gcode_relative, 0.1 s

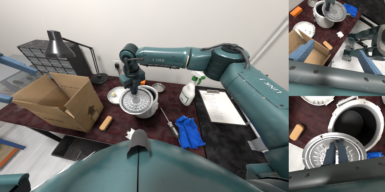R 479 35 214, 7 0 -100, 53 -84 4, 8. L 334 338 406, 13 -69 -71, -98 -18 -1, 110. Base. Head -2 47. Camera 109 -3 580, 68 -3 -74, -4 -100 0

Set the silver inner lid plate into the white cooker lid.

T1 G91 G1 X7.5 Y-9.9 Z-1.4 A0.1 B0.8 C-4.2 S13.0
